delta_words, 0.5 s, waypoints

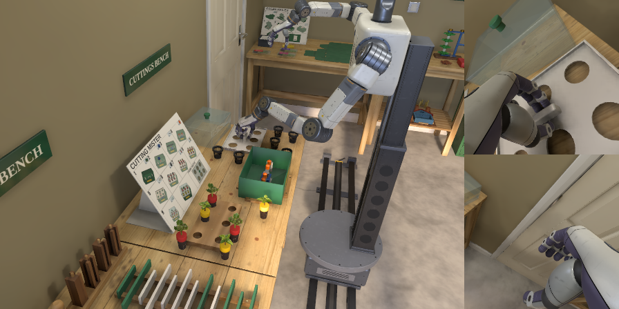R 264 591 2015, 0 100 0, -97 0 26, 65, tips 15 7 125, 21 87 125, 4 87 125, -12 88 122, -27 88 109. L 90 943 1638, -1 100 0, 97 1 -26, 21, tips 15 -29 124, 24 -64 125, 6 -65 125, -10 -40 66, -21 -39 59. Base. Camera 1771, 1 54 84, 100 -2 0

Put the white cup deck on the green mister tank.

R right 0t500500500i500500500m500500500r500500500l500502500 L right 0 tipaway 0 close 11t500494500i500506500m500507500r500500500l500500500 B500500500
